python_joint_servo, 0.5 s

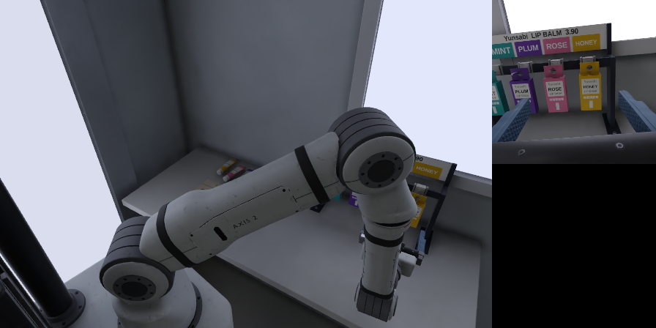R joints 44 56 117 -57 -86 6, 593 -249 995, 97 23 0, 23 -97 -1, 110. Torso joints 593. Base. Camera -60 -382 1594, 58 58 -57, 69 -72 -4
arm.servo_j([0.760, 0.973, 2.042, -0.994, -1.504, 0.113])
arm.gripper.move(0.110)
torso.move(0.593)
base.move(0.000, 0.000, 0.000)

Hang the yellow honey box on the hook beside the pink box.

finish()
